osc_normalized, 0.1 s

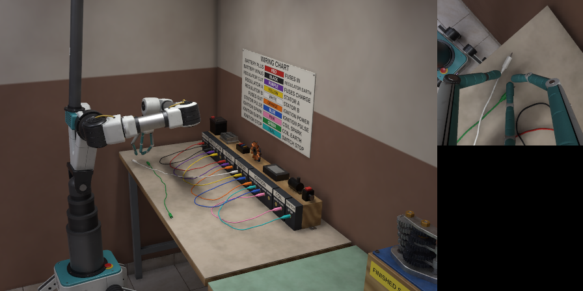R 364 162 66, -9 35 -93, 97 24 0, 16, tips 0 -26 199, 8 5 199, -8 4 199. Base. Camera -430 -2183 997, 44 83 -34, 88 -47 0

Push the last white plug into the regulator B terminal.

[-0.024, 0.040, -0.068, 0.000, 0.000, 0.000, 0.81, 0.000, 0.000, 0.000, 0.000, 0.000, 0.000, 0.000, 0.000, 0.000, 0.000, 0.000, 0.000]
